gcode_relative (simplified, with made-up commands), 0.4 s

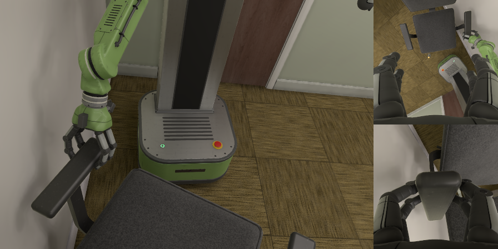R 476 -377 657, 44 -14 -89, 47 88 9, 46, tips 19 -28 145, 18 34 146, -18 37 145, -18 -34 145. L 620 -77 1229, 8 -11 -99, -67 -74 3, 126, tips 18 74 147, 18 -74 147, -18 -74 147, -18 74 147. Camera 957 -272 1352, -64 18 -75, 12 98 14

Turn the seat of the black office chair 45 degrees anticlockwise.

T1 G91 G1 X-0.1 Y1.1 Z1.1 A0.0 B0.0 C0.0 S45.2
T1 M100 (thumb) 0.4 -25.2 8.9
T1 M100 (index) 0.0 38.8 14.8
T1 M100 (middle) 0.0 39.6 13.3
T1 M100 (ring) 0.0 -39.8 14.0
T2 G91 G1 X-0.2 Y0.4 Z0.2
